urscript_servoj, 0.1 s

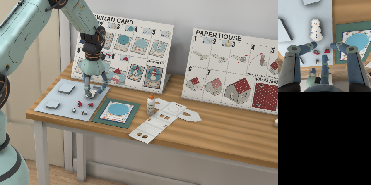R joints -7 43 87 -2 41 114, 537 71 58, 0 0 -100, -28 -96 0, 41, tips 0 -32 146, 23 13 146, -23 13 146. Torso joints 244. Base. Camera -719 -980 1014, 72 47 -50, 57 -82 5
servoj([-0.1240, 0.7502, 1.5191, -0.0290, 0.7103, 1.9946])
rq_move(182)
set_thumb([0.000, -0.032, 0.146])
set_index([0.023, 0.013, 0.146])
set_middle([-0.023, 0.013, 0.146])
set_torso([0.244])
set_base([0.000, 0.000, 0.0000])

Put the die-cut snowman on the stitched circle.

servoj([-0.1437, 0.7641, 1.4930, -0.0347, 0.7229, 2.0263])
rq_move(176)
set_thumb([0.000, -0.030, 0.146])
set_index([0.026, 0.014, 0.146])
set_middle([-0.025, 0.015, 0.146])
